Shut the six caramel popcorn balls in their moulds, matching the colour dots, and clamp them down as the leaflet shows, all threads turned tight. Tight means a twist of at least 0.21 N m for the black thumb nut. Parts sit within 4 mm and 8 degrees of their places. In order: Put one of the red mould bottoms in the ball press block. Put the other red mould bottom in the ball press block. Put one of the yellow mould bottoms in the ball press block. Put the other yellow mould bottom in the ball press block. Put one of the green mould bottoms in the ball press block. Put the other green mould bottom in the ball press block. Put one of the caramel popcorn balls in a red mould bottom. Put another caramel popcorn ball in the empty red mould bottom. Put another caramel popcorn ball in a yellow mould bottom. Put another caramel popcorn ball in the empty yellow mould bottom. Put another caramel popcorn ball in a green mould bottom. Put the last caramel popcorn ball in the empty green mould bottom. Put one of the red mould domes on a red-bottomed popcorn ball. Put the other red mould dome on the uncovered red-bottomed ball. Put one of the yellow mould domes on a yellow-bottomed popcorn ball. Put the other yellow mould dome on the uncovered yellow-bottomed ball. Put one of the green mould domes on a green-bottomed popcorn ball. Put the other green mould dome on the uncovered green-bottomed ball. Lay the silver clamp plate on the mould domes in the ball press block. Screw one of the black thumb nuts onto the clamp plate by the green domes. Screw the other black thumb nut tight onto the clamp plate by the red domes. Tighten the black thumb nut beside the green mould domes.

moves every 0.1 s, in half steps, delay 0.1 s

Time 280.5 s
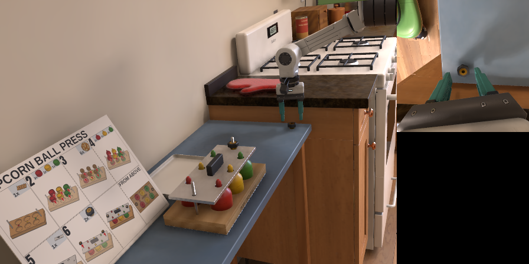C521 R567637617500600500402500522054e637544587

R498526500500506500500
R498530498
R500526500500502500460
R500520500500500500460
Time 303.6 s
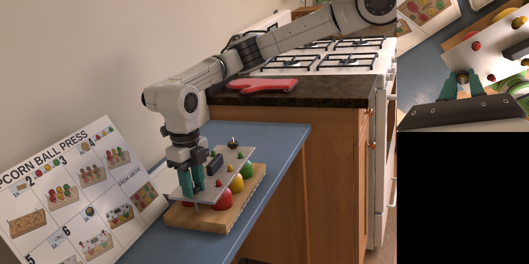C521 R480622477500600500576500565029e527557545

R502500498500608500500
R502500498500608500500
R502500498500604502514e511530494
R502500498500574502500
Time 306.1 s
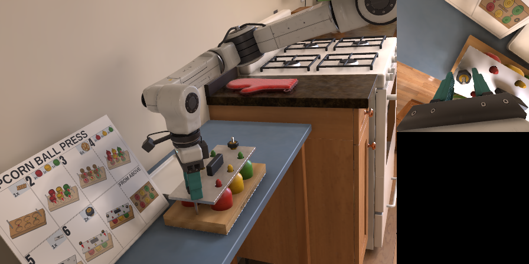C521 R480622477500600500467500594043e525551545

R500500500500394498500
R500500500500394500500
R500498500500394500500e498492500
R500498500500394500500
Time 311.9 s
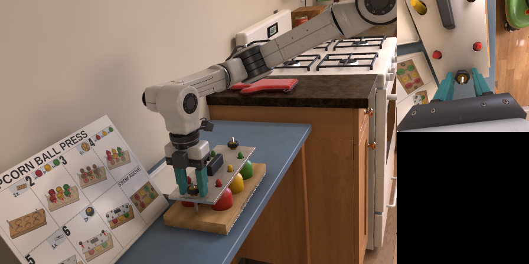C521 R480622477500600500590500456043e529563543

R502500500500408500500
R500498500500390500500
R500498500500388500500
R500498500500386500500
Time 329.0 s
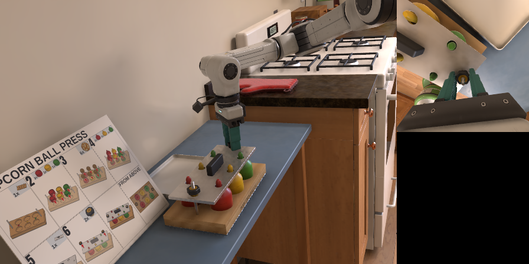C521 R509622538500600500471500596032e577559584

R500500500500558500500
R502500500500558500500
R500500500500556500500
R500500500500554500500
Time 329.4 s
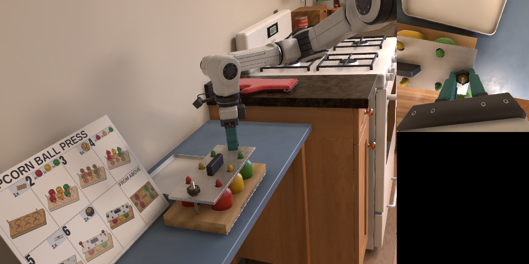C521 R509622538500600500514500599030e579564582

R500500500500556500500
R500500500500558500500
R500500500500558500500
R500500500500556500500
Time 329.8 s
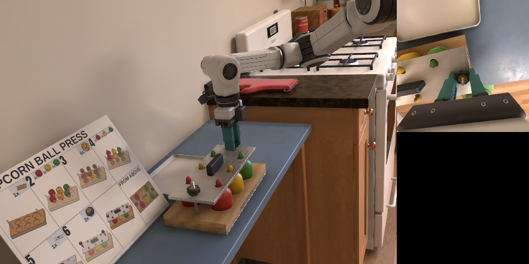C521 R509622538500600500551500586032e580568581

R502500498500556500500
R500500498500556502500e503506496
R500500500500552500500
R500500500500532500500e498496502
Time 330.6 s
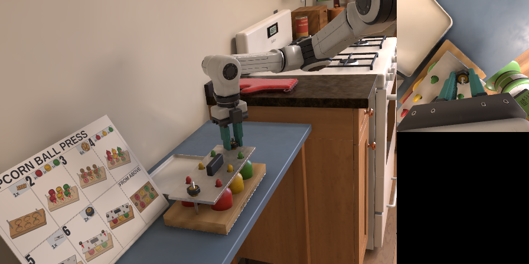C521 R509622538500600500588500547030e580571580

R500500500500546500500
R500500500500556500500e500504498
R500500500500552500500e499494504
R500500500500534500500
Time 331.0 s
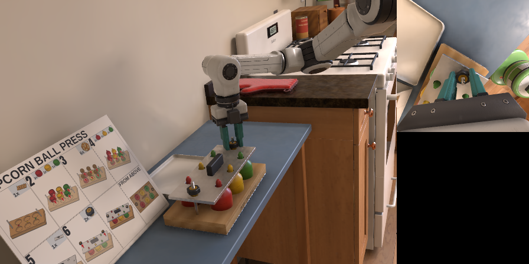C521 R509622538500600500597500523032e581572579

hold
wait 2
R500500498500500500512
hold
hold
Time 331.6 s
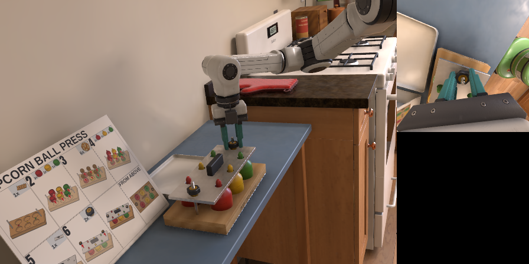C521 R509622538500600500600500509031e581572579

hold
hold
hold
R500484502500496500500
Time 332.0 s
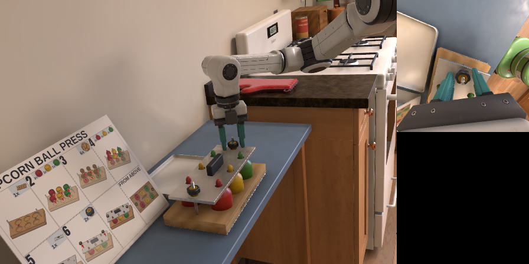C521 R509622538500600500600500509043e580572579

R500456500500488500500e489456520
R504430499500482500540e485432530
R513412494500476500540e486414534
R529408486500472500540e493414531
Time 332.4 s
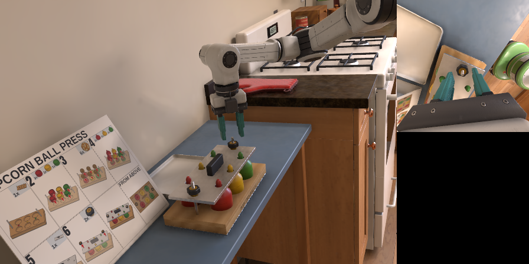C521 R510612538500600500598500518043e579564583

R548416477500470500540e505416529
R557432473500474500540e512424524
R553450476498478500536e516444517
R535468485498486498500e511478508
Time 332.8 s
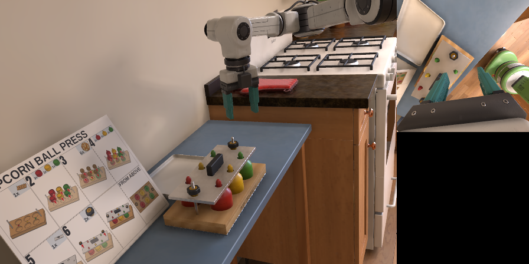C521 R519595533499600501593500538071e579546589

R515486492e504494503
hold
R500500500500500500500
hold
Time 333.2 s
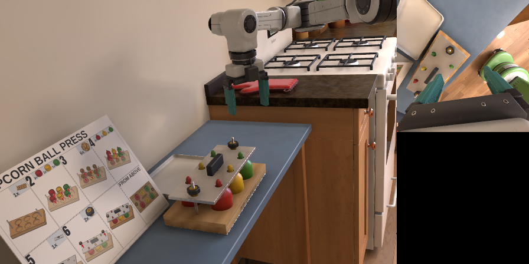C521 R523592532500600500591500542094e580542590

hold
hold
hold
hold
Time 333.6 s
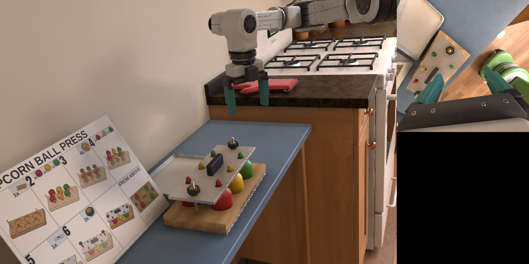C521 R522592532500600500591500542094e580542590

hold
hold
hold
hold
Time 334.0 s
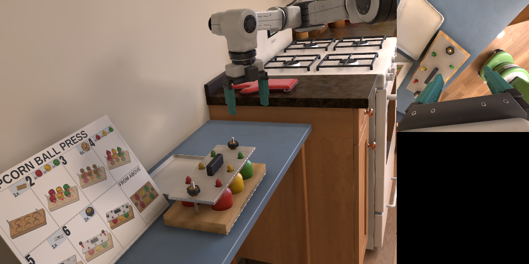C521 R522592532500600500591500542094e580542590

done
